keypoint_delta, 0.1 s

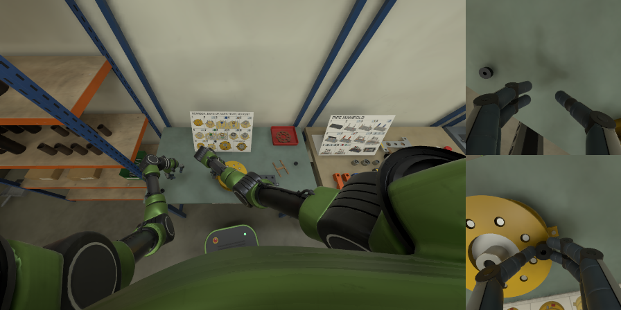R -86 924 394, -1 100 1, -99 -2 14, 16, tips 0 -19 144, 12 13 145, -12 15 146. L -352 909 384, 0 100 0, 79 0 61, 35, tips 0 26 145, 12 -25 147, -12 -26 147. Base. Head -11 60. Camera 1828, 0 87 50, 100 0 0

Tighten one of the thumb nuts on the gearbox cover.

R498499502483499489525500510t500532482i500476487m500473487 L500500500496500498503500503t500500500i500500500m500500500 B500500500
